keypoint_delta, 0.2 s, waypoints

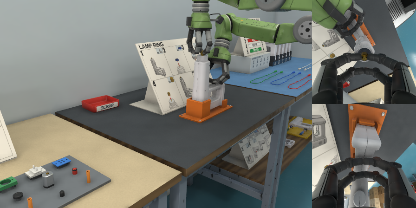R 230 286 1133, -23 91 -35, 85 1 -53, 0, tips 18 -7 129, 18 4 129, -18 5 131, -18 -6 131. L 156 160 1069, 0 100 0, 25 0 -97, 10, tips 19 13 130, 18 -13 130, -18 -6 130, -18 6 130. Base. Camera 399, 0 31 95, 100 -1 0

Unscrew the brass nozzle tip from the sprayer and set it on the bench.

R501503501496500500503500495t500505497i500491495m500488493r500511493 L505501492506500515493500486t500489494i500516491m500514490r500486490 B500500500
